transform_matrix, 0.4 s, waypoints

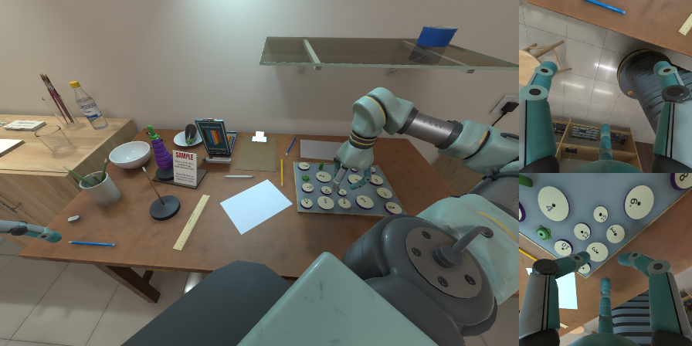R 226 -522 116, 0 0 -100, -87 50 0, 46, tips 0 -34 146, 26 15 146, -26 15 146. L 479 199 210, 0 0 -100, 0 -100 0, 142, tips 0 82 147, 71 -41 147, -71 -41 147. Base. Head -41 43. Camera 86 -56 546, 55 -48 -68, -66 -75 0
right matrix: -0.499 -0.866 0.001 0.226 -0.866 0.499 0.003 -0.522 -0.003 0.001 -1.000 0.116; gripper: 0.046; thumb: 0.000 -0.034 0.146; index: 0.026 0.015 0.146; middle: -0.026 0.015 0.146
left matrix: 1.000 0.001 -0.002 0.479 0.001 -1.000 0.000 0.199 -0.002 0.000 -1.000 0.210; gripper: 0.142; thumb: 0.000 0.082 0.147; index: 0.071 -0.041 0.147; middle: -0.071 -0.041 0.147
base: 0.000 0.000 0.000
head: -0.719 0.751

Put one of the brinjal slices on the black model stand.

right matrix: -0.382 -0.924 0.006 0.205 -0.924 0.382 -0.002 -0.551 -0.001 -0.006 -1.000 0.066; gripper: 0.051; thumb: 0.000 -0.033 0.147; index: 0.029 0.016 0.147; middle: -0.029 0.016 0.147
left matrix: 1.000 0.000 -0.002 0.479 0.000 -1.000 0.000 0.199 -0.002 0.000 -1.000 0.211
